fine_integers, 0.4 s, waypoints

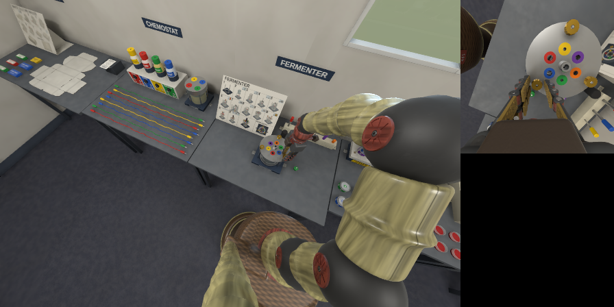R 485 86 957, -1 0 -100, 87 49 -1, 32. Base. Camera 33 217 1722, 40 17 -90, 40 -92 0
48464,8569,95678,-15782,-27126,86,3195,0,0,0

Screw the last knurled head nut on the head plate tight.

48476,8533,95675,-2219,-31297,125,2000,-1,-3,2
